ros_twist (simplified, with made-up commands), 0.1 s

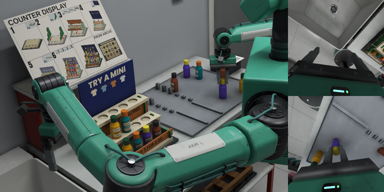R 310 -526 91, -1 0 -100, 97 25 -1, 22. L 617 343 259, 0 0 -100, 0 -100 0, 110. Base. Camera 35 1181 939, 32 -83 -46, -94 -32 -8

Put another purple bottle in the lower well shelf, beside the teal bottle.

right_twist: {linear: {x: 0.003, y: 0.014, z: 0.094}, angular: {x: 0.00, y: 0.00, z: -0.09}}
right_gripper: {position: 0.001}
left_twist: {linear: {x: 0.000, y: 0.000, z: 0.000}, angular: {x: 0.00, y: 0.00, z: 0.00}}
left_gripper: {position: 0.110}
cmd_vel: {linear: {x: 0.000, y: 0.000}, angular: {z: 0.00}}
